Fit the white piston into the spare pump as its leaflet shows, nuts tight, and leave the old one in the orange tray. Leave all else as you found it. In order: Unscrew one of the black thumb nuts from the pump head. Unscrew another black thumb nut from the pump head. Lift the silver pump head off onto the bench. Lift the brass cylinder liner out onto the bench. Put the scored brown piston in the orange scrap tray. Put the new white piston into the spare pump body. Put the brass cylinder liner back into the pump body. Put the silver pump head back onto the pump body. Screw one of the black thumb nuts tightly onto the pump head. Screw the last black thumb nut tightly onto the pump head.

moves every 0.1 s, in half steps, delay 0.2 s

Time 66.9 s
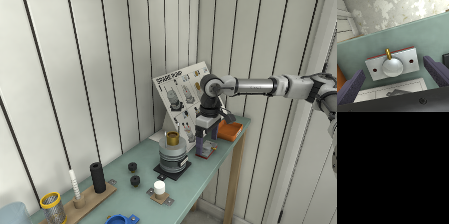C523 R534606405500600501438500421110e625553404

R484404487498526500463
R476406482498526500500
R467412477500526500500
R456420469500526500500
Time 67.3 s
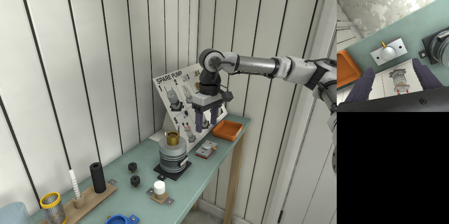C523 R531585403500600500424500435070e621541403

R445432461500526500500
R434452453500528500500
R427474446500528500500
R425500446500526500500
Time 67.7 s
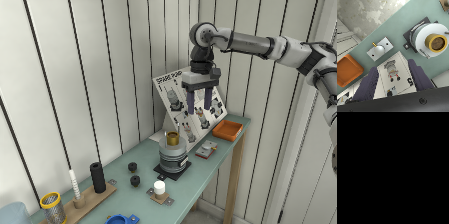C523 R522567397500600500413500452055e610529402

R431522451500524500500e426508509
R447536464500520502500e441526513
R463540476500516502500
R482526487500510502500
